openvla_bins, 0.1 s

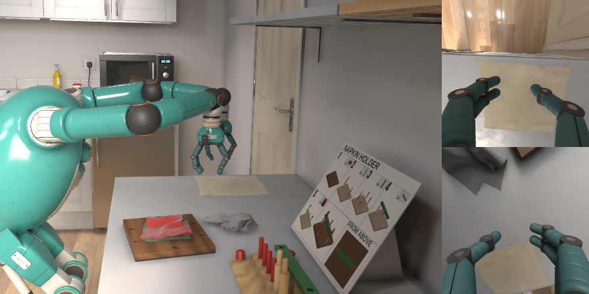R -36 74 1649, -3 98 21, -98 -7 18, 47, tips 0 -33 145, 12 32 147, -12 32 147. L -4 35 1975, -3 97 23, 99 0 15, 50, tips 0 34 145, 12 -33 147, -12 -33 147. Base. Camera 559, 3 -98 -22

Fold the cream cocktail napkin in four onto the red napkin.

136 128 143 129 116 125 95 128 128 128 128 128 128 128 128 128 129 129 129 128 128 128 101 128 128 128 128 128 128 128 128 128 128 128 128
